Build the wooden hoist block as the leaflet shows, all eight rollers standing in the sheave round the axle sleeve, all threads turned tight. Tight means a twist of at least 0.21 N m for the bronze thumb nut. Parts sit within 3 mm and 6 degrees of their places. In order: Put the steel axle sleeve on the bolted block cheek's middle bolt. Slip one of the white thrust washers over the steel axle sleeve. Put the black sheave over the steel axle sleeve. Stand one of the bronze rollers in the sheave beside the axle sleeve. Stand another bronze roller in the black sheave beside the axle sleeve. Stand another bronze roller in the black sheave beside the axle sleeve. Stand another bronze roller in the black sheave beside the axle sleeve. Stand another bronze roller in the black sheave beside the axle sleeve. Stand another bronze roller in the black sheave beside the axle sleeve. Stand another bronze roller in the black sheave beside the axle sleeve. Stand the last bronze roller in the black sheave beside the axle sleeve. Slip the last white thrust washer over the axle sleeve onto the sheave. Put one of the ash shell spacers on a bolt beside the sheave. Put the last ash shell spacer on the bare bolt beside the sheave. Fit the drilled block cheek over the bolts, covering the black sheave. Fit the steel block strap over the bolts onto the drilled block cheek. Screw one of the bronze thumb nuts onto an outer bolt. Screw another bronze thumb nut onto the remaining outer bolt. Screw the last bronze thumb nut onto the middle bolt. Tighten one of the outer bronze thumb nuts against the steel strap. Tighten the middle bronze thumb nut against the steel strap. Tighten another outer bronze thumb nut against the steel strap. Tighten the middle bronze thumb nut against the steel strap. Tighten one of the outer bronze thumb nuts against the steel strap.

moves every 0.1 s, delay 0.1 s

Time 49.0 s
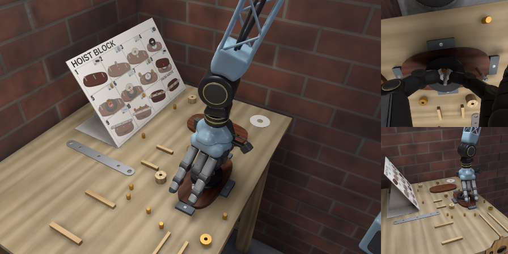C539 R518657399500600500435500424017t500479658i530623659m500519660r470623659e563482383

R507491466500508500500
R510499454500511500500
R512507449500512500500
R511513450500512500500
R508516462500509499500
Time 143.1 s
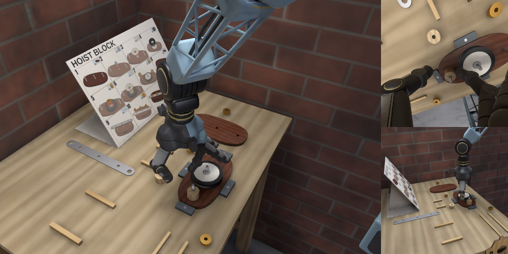C539 R495650392500600500582500557046t500464676i530625657m500533678r470622659e540496327

R489501508500481500500e497503510
R490501508500482500500
R490502507500482500500
R490502508500481500500
R490502508500481500500
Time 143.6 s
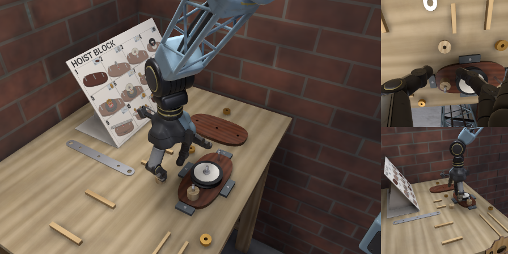C539 R489651396500600500556500583046t500464676i530625657m500533678r470622659e538497333

R490503507500481500500
R490503508500482501500
R491504508500482501500
R492504507500483500500
R493506505500486500500
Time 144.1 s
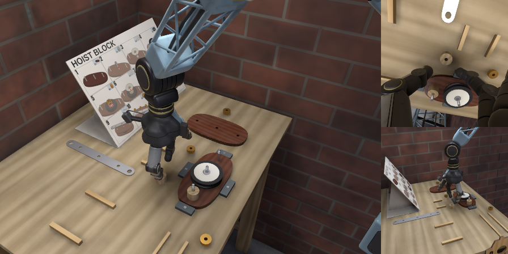C539 R484653400500600500524500597046t500464676i530625657m500533678r470622659e536499341

R494510503500492500500
R497512503
R498508502
R500502501500500501500
hold
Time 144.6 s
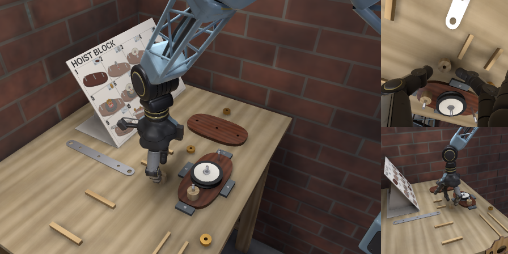C539 R482657401500600500517501599046t500464676i530625657m500533678r470622659e534502344

hold
R500505499
R500509499e494507498
R501513500
R501515500
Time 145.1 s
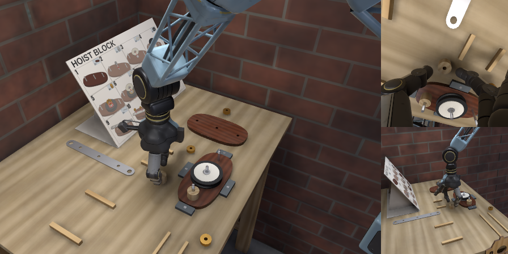C539 R482660401500600499517501599046t500464676i530625657m500533678r470622659e532504344

R501512501
R500508501
hold
hold
hold
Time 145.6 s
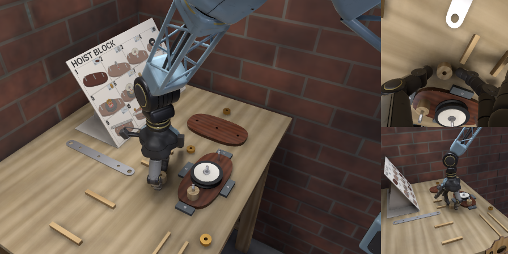C539 R482664401499600500517501599046t500464676i530625657m500533678r470622659e531506345

hold
Rt500504500m500496500
Rt500505500m500495500
Rt500505500m500495500
Rt500505500m500495500
Rt500505500m500495500
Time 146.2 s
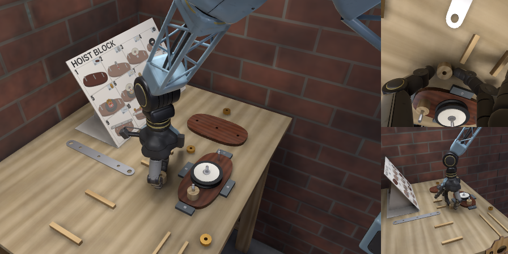C539 R482664401499600499517501599035t500469676i530625657m500528678r470622659e531506345

Rt500505500m500495500
Rt500505500m500495500
Rt500501500m500499500
Rt500502499i500499501m500495498r500502498
Rt500505498i500496503m500491497r500498501
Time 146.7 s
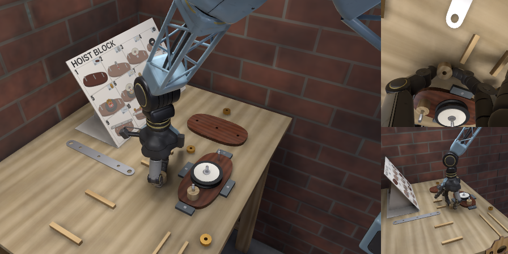C539 R482664401499600500517501599028t500473676i530624657m500524678r470622660e531506345

Rt500507498i500492507m500488496r500494505
Rt500507498i500493506r500492506
R501496500t500508498i500492506r500494504
R501490500500499500500i500491506r500496503
R503485501500495500500i500493505
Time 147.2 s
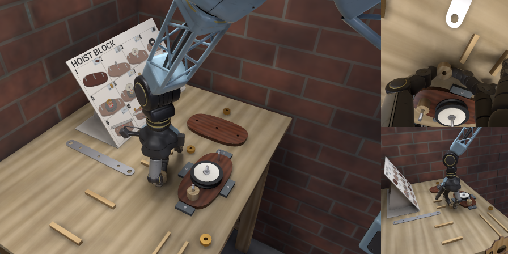C539 R482662401499600499516501599025t500474676i530612667m500523678r470607671e532505345

R507483503500490499500i500492505r500501499
R512483505500486499500i500492505
R517484507500483500500
R519486508500482500500i500495502r500497502
R521488509500482499500i500497502r500495503
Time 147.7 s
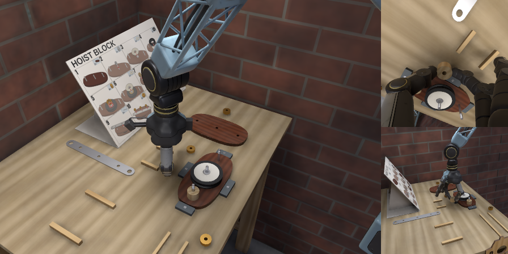C539 R489654404499600500489500599025t500474676i530602673m500523678r470607671e539495349

R521490509500483499500i500496502r500496502
R522491509500483500500
R523491510500482500500i500499500r500498501
R522492509500482499500i500499500r500496502
R522494509500483499500i500498501
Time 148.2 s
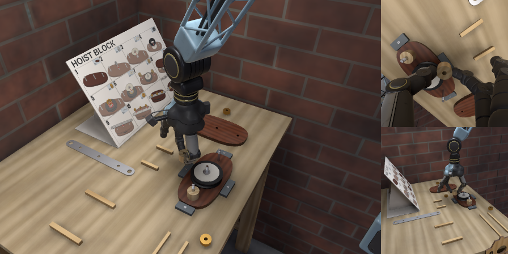C539 R501649409500600500456500590025t500474676i530598675m500523678r470601674e548487358

R522495509500483499500
R524495510500483500500i500497501r500497501e515489513
R523495510500482500500e516490514
R523496509500482499500e516491515
R524497510500483499500r500497501e515491515
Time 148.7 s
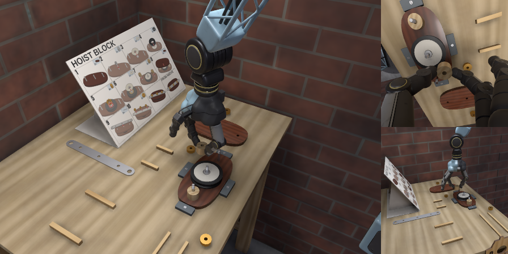C539 R513646414500600500428500570025t500474676i530595676m500523678r470597675e557481366

R523498510499483500500e514493515
R521500509499484500500e513494515
R518504507500488499500
R512508505500494499500
R506508502500498500500
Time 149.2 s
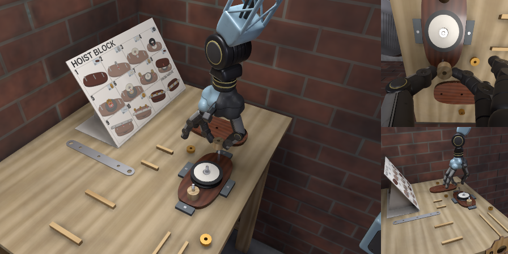C539 R523647419500600499413501550025t500474676i530595676m500523678r470594676e562479373

hold
R501500500
hold
hold
R500502500
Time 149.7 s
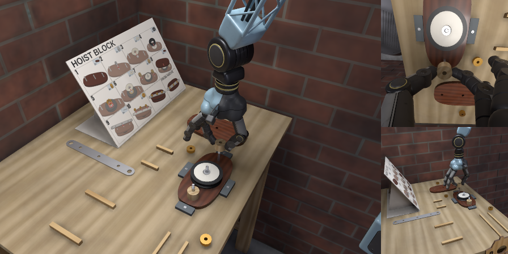C539 R524648419500600499413500550025t500474676i530595676m500523678r470594676e562479374

R499504500
R499507500
R500510500
R501513500
R500515501
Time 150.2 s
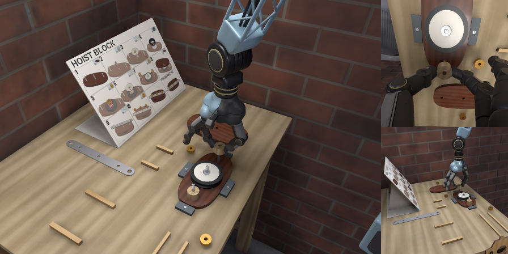C539 R524653419500600499413500550025t500474676i530595676m500523678r470594676e559482376

R500517501
R500516500
R501513499
R501509500
R501505500
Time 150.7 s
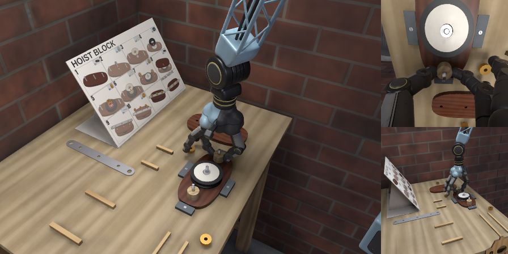C539 R524661419500600499413500550025t500474676i530595676m500523678r470594676e556487381

R500502500
hold
hold
Rt500504499m500494499
Rt500500499m500499500
Rt500499500m500501500
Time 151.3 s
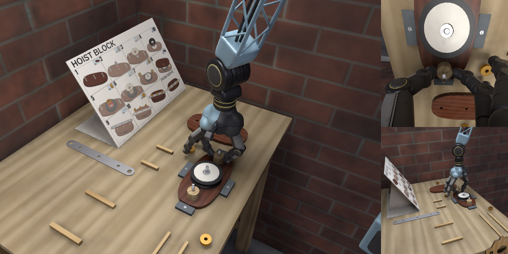C539 R524661419500600499413500550027t500474676i530595676m500524678r470594676e556487381

hold
Rt500499500m500501499
Rt500499500
Rt500495500m500504500
hold
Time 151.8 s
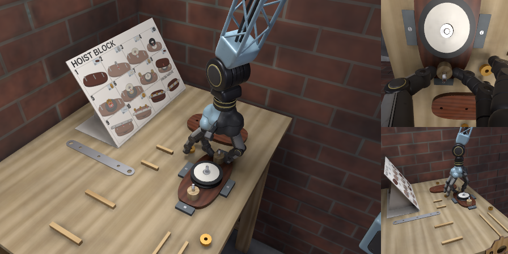C539 R524661419500600499413500550031t500471676i530595676m500526678r470594676e556487381

Rt500497500i500510495m500504500r500510495
Ri500517491m500502500r500519489
Ri500517490r500520488
Ri500516489r500518488
Ri500514490r500512491
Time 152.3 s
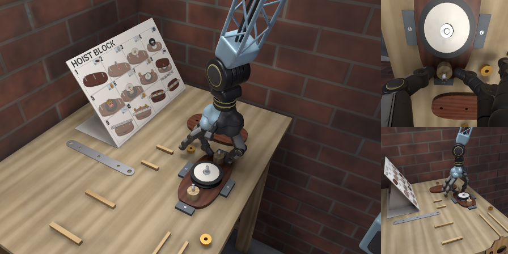C539 R524661419500600499413500550038t500468676i530614666m500529678r470616664e555487381

Ri500510492r500508494
Ri500506495
R500496500r500502498
R500489500
R500479500
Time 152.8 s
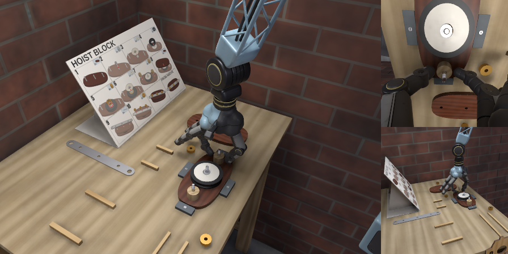C539 R524659419500600499413500550038t500468676i530625657m500529678r470624658e557486380

R501468500
R501466500
R500474500
R499486501
R499495500
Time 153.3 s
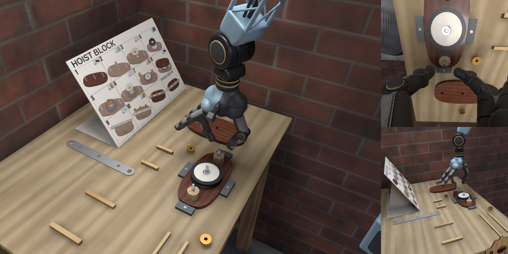C539 R524645419500600500413500550038t500468676i530625657m500529678r470624657e564478373

hold
hold
hold
Rt500497501i500498501m500504501r500499501
Rt500483505i500491507m500517504r500491507
Rt500460506i500479515m500539505r500479515
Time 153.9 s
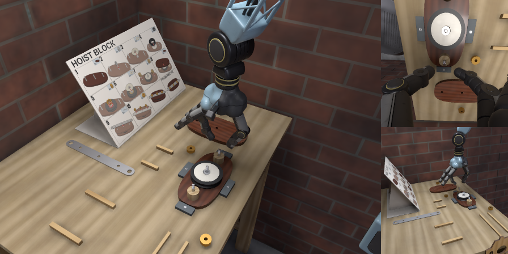C539 R524645419500600500413500550058t500459679i530619661m500540681r470619661e564477373

Rt500448501i500475516m500546501r500474517
Rt500458496i500475514m500541496r500476514
Rm500525495
Rt500486494
Rt500491497r500497501
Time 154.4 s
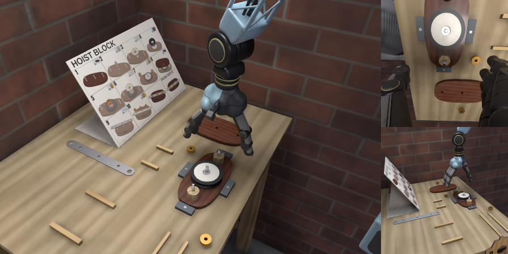C539 R524645419500600499413500550152t500410677i530591678m500590679r470592678e564478373

Rt500495498
R500498502500499500500t500502500i500496500m500497500r500496500
R500495505500497500500t500508500i500493500m500494500r500493500
R500495508500494500500t500510500i500491500m500491500r500491500
R501498511500490500500t500510499i500491499m500490499r500490499
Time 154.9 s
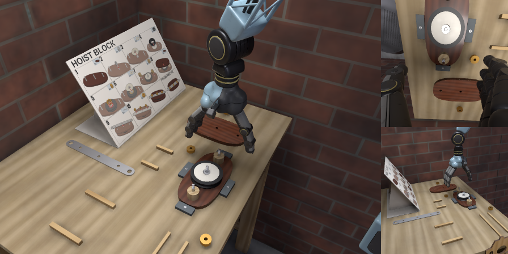C539 R524643421500600500411500546145t500415677i530583678m500583679r470583679e565477374

R501500513500485500500t500509499i500491499m500490499r500490499
R501501515500483500500i500496500m500497500r500496500
R501502517500482500500t500499500i500497500m500498500r500498500
R501504517500482500500t500499500r500499500
R501504516500482500500t500502500e501505514
